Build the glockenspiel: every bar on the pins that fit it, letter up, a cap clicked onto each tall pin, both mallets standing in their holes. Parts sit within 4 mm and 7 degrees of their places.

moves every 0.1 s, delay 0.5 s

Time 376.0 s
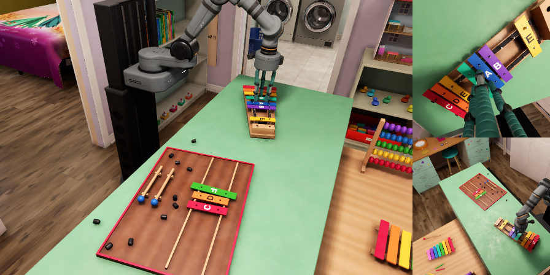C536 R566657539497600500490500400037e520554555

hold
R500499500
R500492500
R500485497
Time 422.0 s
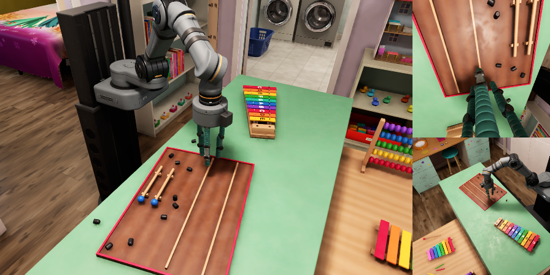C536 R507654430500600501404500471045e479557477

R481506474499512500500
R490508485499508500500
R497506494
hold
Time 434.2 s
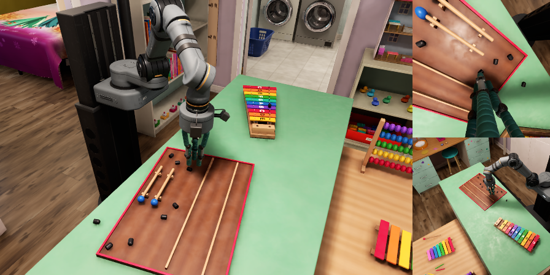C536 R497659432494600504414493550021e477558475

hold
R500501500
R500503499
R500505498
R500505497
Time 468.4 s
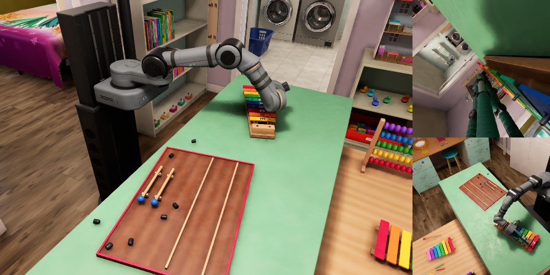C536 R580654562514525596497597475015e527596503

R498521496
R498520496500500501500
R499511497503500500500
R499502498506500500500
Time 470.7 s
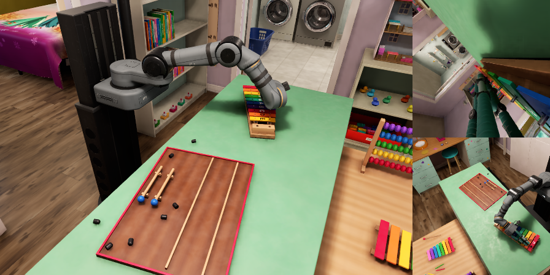C536 R580656562514530594495595470015e527595504

R500497500502500500500
R500493500
R500491502500500500500
R501491506
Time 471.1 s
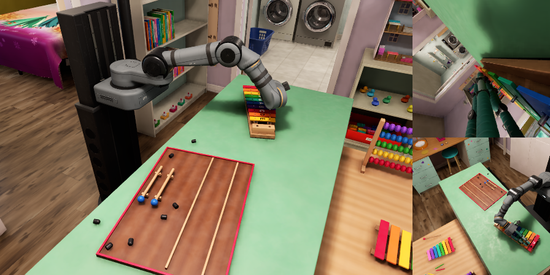C536 R580656562514530594495595470020e527595504

R501493507
hold
hold
R500500500
hold
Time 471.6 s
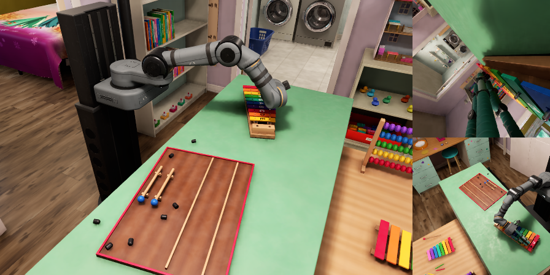C536 R580653562514529595495596471020e527593504

R500500500500500500480
R501501500
R501502500500500499500
R500505500
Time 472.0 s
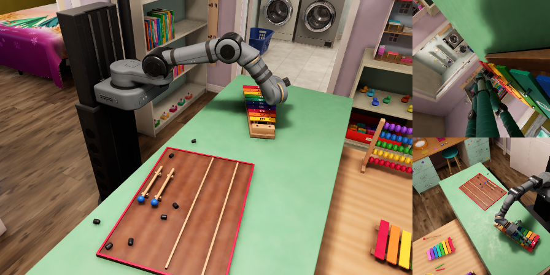C536 R581651564514529595495596471020e527592505

R499508500499500500500
R500511499497500501500
R500513499496500501500
R499516498495500500500
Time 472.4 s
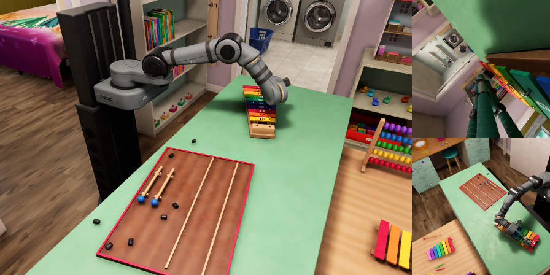C536 R581652564514529595495596471010e527592505

R499519498495500501500
hold
R500517498496499501500
R500508498499499500500
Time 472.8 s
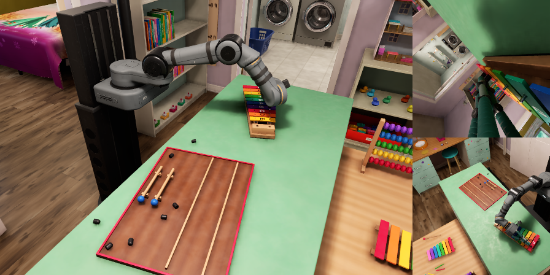C536 R581654564514531594495595469002e527593506

R501499499502499500500
R501494499
R501491499501500500500
R499493500501500500500
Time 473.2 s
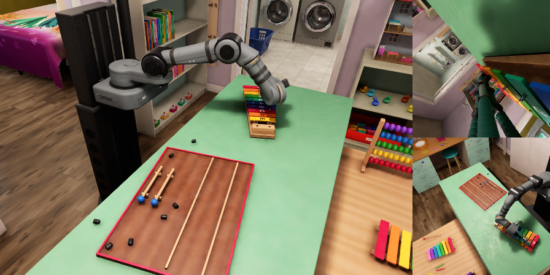C536 R581654564515532594496595468002e527593506

hold
hold
hold
R499491498500500501519
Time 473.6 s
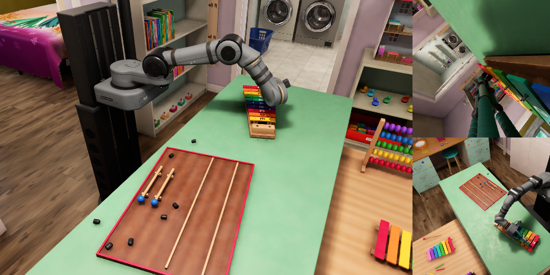C536 R581653564514530594496595470002e527593505

R496483494499501502500
R485483480496502505500
R474488467494502508500
R468495458494503511500
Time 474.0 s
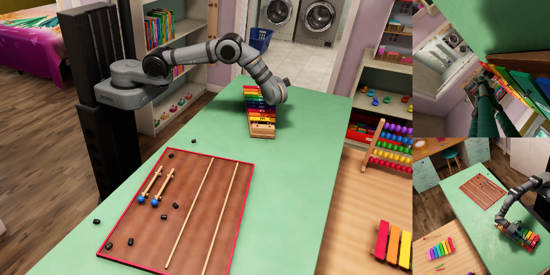C536 R581652564514529595496596471002e527592505

R466501455494504512500
R465504455493504512500
R464503455493503512500
R464503455493504512500
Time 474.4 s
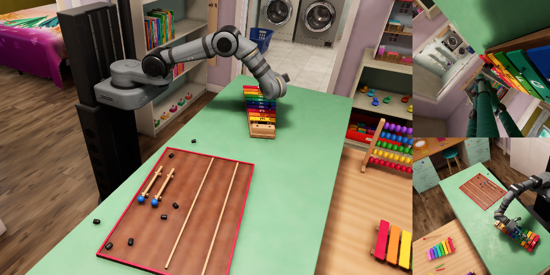C536 R576646559514534593490594467019e524586504

R465504454492504512500
R465504454492505511500
R464504454492505511500
R464504454493505511500
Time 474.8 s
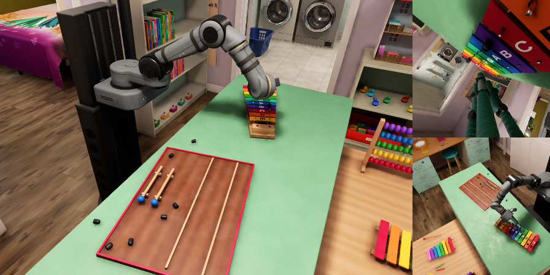C536 R562646540514545588473587460021e513575494

R465504454493506511500
R465504455492506511500
R464504455492507511500
R464504455492507510500
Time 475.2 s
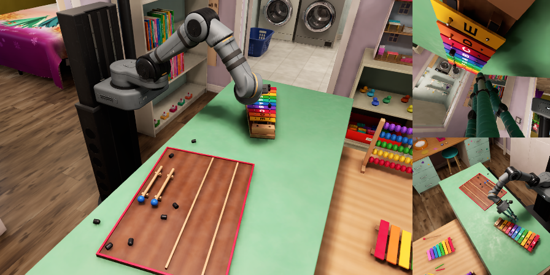C536 R547647521513556582456577454021e502568485

R464504454492507510500
R465504454492507510500
R465504455492508509500
R464504455492508509500
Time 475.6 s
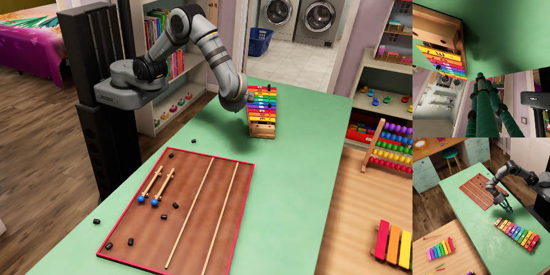C536 R531649502510567574440564451021e492563478

R464504455492508509500
R465504454492509508500
R465504455492509508500
R465503455491509508500
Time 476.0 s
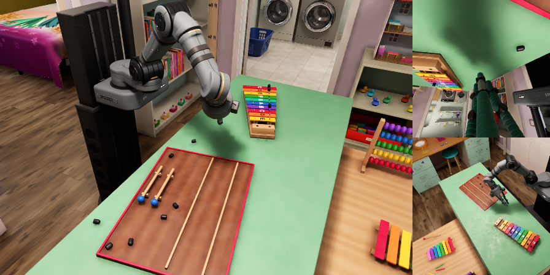C536 R516650482508576565427549452021e481561472

R465503455491509507500
R465504455491509507500
R464504455491510507500
R465504456491510506500
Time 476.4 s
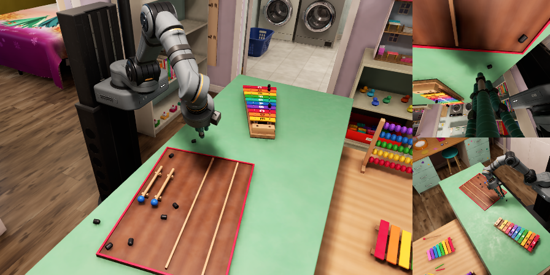C536 R501652463507584555416534458021e472560466

R465504456491510506500
R465504455491510506500
R464504455491510505500
R464504455491511504500
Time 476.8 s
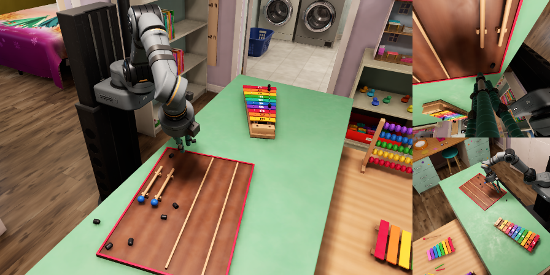C536 R485653443504590543408520467021e464560461

R464504455491511504500
R465504455491511504500
R465504455490510504500
R465504455490510503500
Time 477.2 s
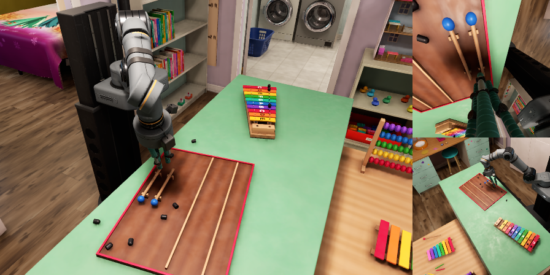C536 R470655424502595531402508480021e456563455

R465504456490511503500
R466504457491511503500
R470504461491509502500
R479507472493506501500
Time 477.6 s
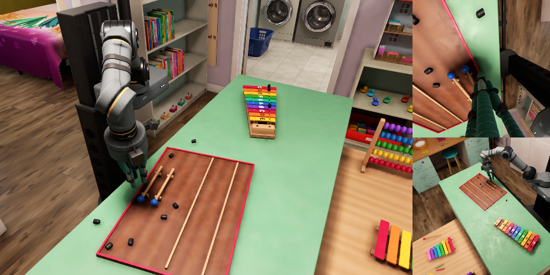C536 R455657405500598519400501496021e448568448

R489509484495504500500
R497507493
hold
hold
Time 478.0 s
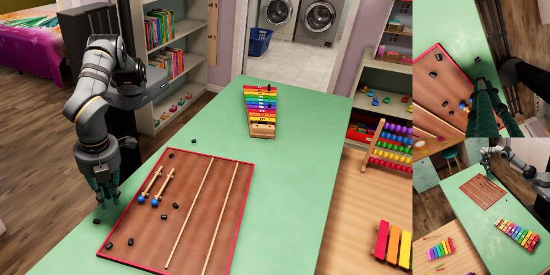C536 R440659386497600506401497512021e440575441

hold
hold
hold
hold
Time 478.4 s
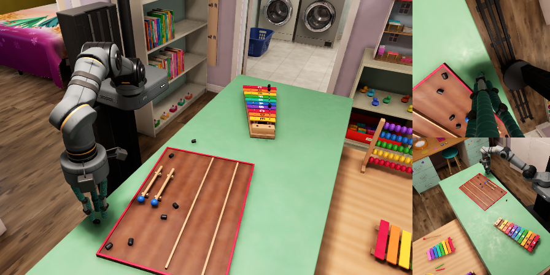C536 R435662380497600501402497517021e436579438

R500501500
R501503499500501501500
R502505498500502501500
R502505497
R501505497500501500500
R501505497500502500500
R501505498
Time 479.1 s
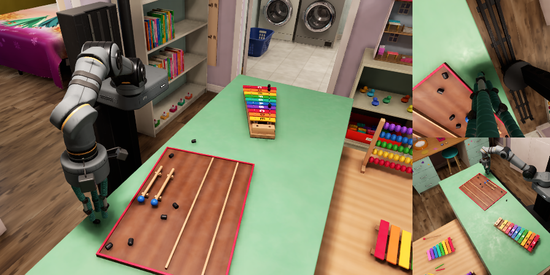C536 R435662380497600500402497517021e436579438

R500505499
R500505500
R500505500
R500505500
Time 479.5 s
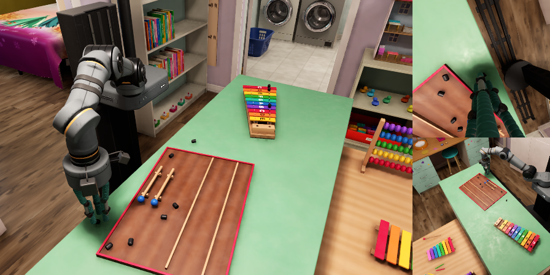C536 R436664379496600501402496519021e437581437

R500506500
R500505500
R500505500
hold
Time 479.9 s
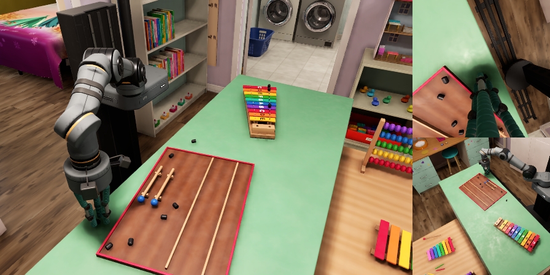C536 R436666379496600501402496520021e437582436

R500500500
hold
hold
hold
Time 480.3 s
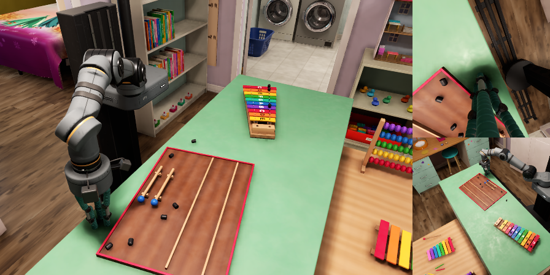C536 R436668379496600501402496520021e437583436

hold
hold
R500500500500500500488
R499500500
